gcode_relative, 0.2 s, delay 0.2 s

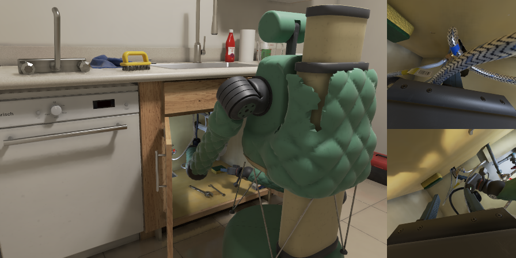R 666 -193 96, 96 8 -26, 1 94 33, 58. L 948 -140 68, 51 -53 -68, 65 75 -10, 0. Base. Camera -735 932 906, 82 -50 -28, -52 -85 1

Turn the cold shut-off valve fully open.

G4 P0
